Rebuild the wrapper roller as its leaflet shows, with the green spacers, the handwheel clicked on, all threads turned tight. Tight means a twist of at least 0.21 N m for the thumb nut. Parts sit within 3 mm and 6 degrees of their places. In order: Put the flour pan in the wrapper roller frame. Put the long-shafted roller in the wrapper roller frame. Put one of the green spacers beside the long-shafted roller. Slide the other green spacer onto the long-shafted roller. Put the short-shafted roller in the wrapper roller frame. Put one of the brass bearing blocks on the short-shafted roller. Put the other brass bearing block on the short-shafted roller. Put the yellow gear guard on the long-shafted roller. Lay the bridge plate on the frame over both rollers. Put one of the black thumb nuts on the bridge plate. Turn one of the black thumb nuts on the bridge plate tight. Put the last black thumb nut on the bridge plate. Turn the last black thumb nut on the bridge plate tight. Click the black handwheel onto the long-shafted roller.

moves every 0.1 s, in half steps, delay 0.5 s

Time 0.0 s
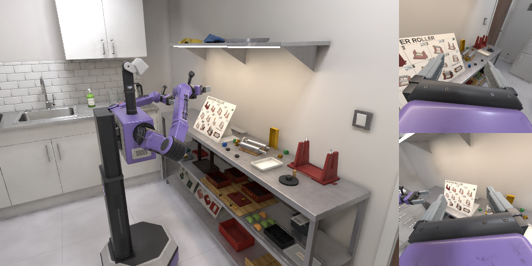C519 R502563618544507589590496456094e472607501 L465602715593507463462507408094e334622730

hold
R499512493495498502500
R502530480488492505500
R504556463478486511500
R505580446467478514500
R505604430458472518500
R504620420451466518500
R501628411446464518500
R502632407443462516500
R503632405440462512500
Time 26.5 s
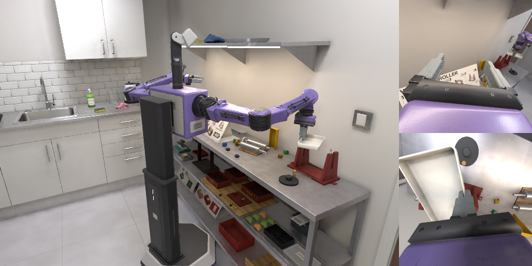C519 R633622563496600493414500552002e567582521 L505565729599507489488507401094e375586708

R531512500500422500500
R536518503500430498500
R535520507500442498500
R531518508500456498500
R521512506500472498500
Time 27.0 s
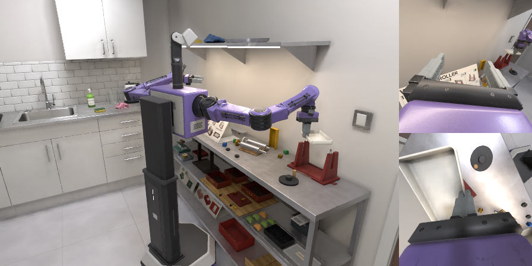C519 R636619561500600491400500498002e567581521 L505565729599507489488507401094e375586708

hold
hold
hold
R500500500
hold
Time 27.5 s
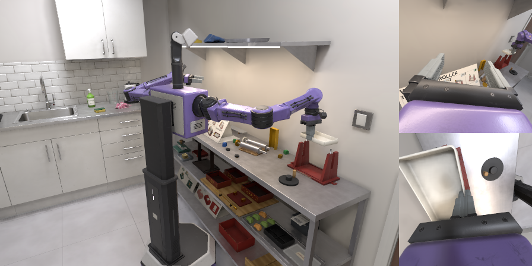C519 R643622562503600492410500457002e569580524 L505566729599507489488507401094e375586708

R500502500
R500514500
R500530502
R500542502
R500546502
R500542500
R500536500
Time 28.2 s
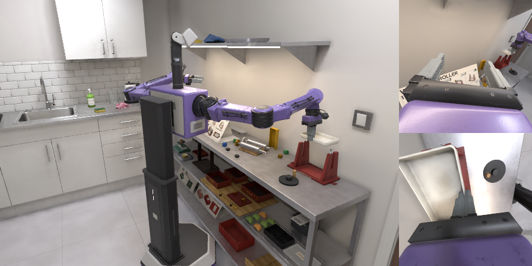C519 R644623562504600493411500453002e570579524 L505565729599507489488507401094e375586708

R498532500
R500534500
R500546500
R500560500
R500570500
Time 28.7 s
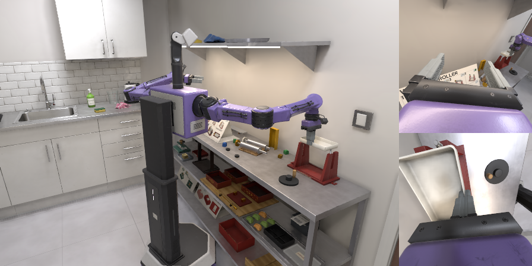C519 R644630563504600492411500454002e569580524 L505565729599507489488507401094e375586708

R500576500
R500580500
R498582500
R498580500
R498580500
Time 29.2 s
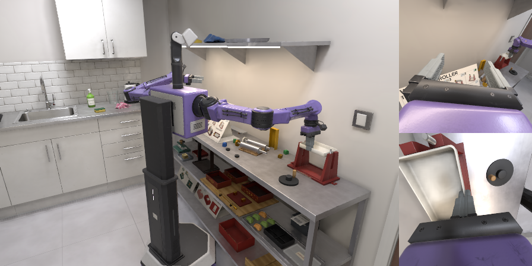C519 R644639563504600492411500454002e569581524 L505565729599507489488507401094e375586708

R500578500
R500572500
R500560500
R500544500
hold
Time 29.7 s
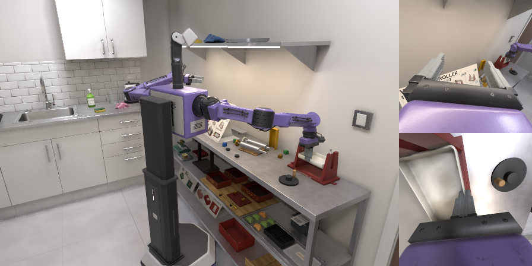C519 R644655563504600492411500454002e571582525 L505565729599507489488507401094e375586708

R498512500
hold
hold
hold
hold
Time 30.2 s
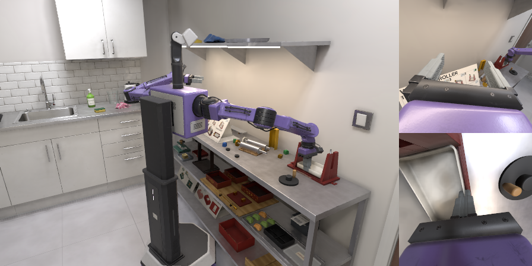C519 R644668563504600492411500454002e573582529 L505566729599507489488507401094e375586708

R500500500500500500515
hold
hold
R500500500
R500488500
R500464500
